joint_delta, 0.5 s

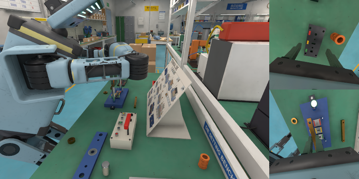R joints 120 12 -86 111 -89 93 40, 381 20 113, 0 1 -100, 87 -50 -1, 11. L joints 99 48 -69 104 -102 98 -70, 512 259 47, 0 0 -100, -85 53 0, 84. Torso joints 367. Base. Camera 178 -802 449, 35 84 -42, 92 -39 0

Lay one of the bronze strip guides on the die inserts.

R474500475502464481501489 L494500498499495493498500 B500500500
